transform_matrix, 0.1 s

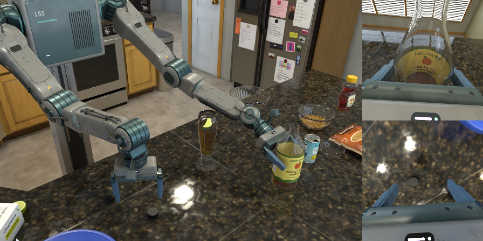R 763 -102 119, 0 -1 -100, -53 -85 0, 110. L 944 389 113, 94 -2 -34, -3 -100 0, 110. Camera 1373 -428 771, -67 54 -51, 63 78 -1
right matrix: 0.845 -0.535 0.001 0.763 -0.535 -0.845 -0.006 -0.102 0.004 0.004 -1.000 0.119; gripper: 0.110
left matrix: 0.344 -0.026 0.939 0.944 -0.011 -1.000 -0.024 0.389 0.939 -0.002 -0.344 0.113; gripper: 0.110

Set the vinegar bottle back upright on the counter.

right matrix: 0.845 -0.534 0.001 0.763 -0.534 -0.845 -0.006 -0.102 0.004 0.004 -1.000 0.119
left matrix: 0.344 -0.026 0.938 0.931 -0.011 -1.000 -0.024 0.389 0.939 -0.002 -0.345 0.118
